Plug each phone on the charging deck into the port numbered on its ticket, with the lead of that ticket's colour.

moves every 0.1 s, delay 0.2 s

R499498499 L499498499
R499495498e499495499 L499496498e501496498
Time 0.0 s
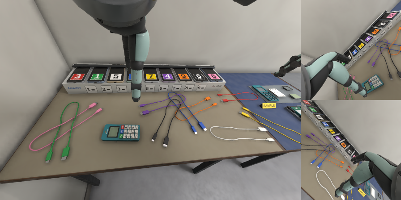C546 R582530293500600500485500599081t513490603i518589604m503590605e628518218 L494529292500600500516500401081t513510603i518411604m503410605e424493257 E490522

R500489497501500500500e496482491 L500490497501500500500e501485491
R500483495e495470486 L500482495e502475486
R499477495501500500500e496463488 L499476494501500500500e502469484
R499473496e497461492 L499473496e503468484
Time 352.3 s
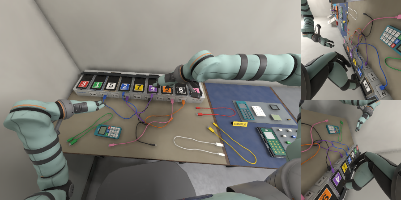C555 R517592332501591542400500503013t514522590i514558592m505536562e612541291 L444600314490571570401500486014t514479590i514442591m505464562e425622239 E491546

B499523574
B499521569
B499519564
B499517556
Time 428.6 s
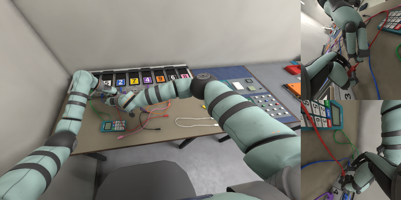C555 R453628340491569571401501486018t514518591i514561591m505536562e548568311 L449635349500599511401501487005t515473591i515449591m506462553e424603272 E491546

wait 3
R502498499 L501498499
R502498500 L502498499
hold
hold
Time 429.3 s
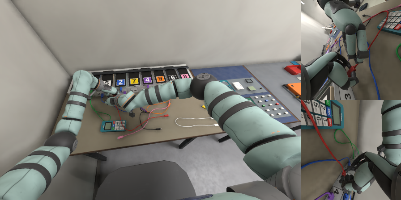C555 R453628340490569571401500486018t514518591i514561591m505536562e548568311 L449635349500599511401501487005t515473591i515449591m506462553e424603272 E491546

hold
L496500503
L492502507500501501500
R500499500 L492503508499502501500
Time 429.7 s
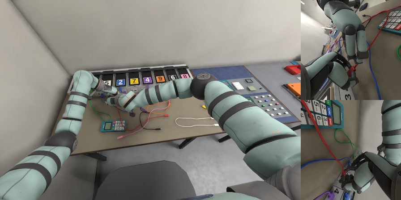C555 R453628340491569571401500486018t514518591i514561591m505536562e548568311 L449635349500599511401501487005t515473591i515449591m506462553e424603272 E491546

R499500501 L492503507
R498500502 L495502506
R497501503 L498501504
R497501504 L500500503
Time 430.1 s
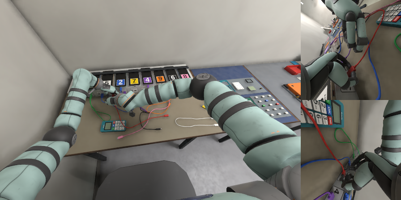C555 R453628341491569571401500486018t514518591i514561591m505536562e547568311 L446638353500600510401501489005t515473591i515449591m506462553e423599276 E491546

R496501504 L500500502500501500500
R496502504 L500499500500508500500
R496502505 L501498499501511500500
R496502504e492498499 L501498500500495500500t499493497
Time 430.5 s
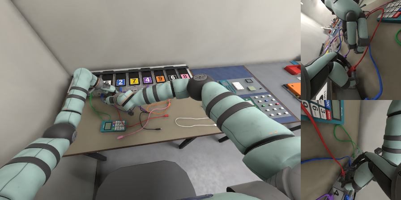C555 R451629343490569571401500486018t514518591i514561591m505536562e545569311 L445639354500600510400501491005t516473591i515449591m506462553e424597278 E491546

R497501503 L500498500500479501500
R498499502 L500498500500493500500t499494497i501505497
R499499501 L500498500500513500500t500493497i501506497
L500498501500510500500i501507497
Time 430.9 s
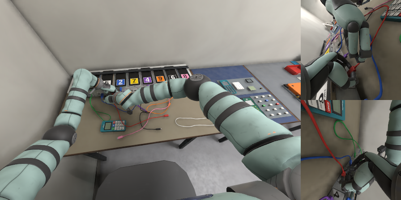C555 R449631345491569571401500486018t514518591i514561591m505536562e542568310 L445639355498599510402500482005t515473591i515449591m506462553e424598277 E491546

L500498501500498500500
L500498500500495500500
hold
hold
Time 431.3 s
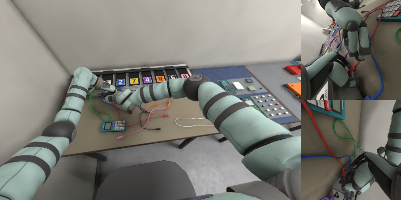C555 R449631346490569571401500486018t514518591i514561591m505536562e542568310 L445639355500600510401501490005t516473591i515449591m506462553e424595279 E491546

hold
hold
R498503503t501506500i501495500 Lt500489495i502510494
R495508507t501511500i502489500 Li502511494
R494511508t501511500i502488500 Lt500488494
